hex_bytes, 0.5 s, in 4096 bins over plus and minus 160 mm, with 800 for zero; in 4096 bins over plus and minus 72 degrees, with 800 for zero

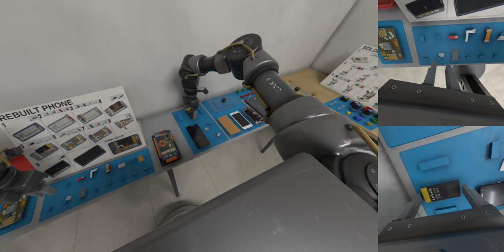R 11 539 571, 0 100 0, 42 0 -91, 99. L -472 458 100, 0 100 0, 99 0 16, 22. Base. Camera 564, 0 77 64, 100 0 0

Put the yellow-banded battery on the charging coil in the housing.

8077FD8178008008002F0800800800800800800CBC800800800
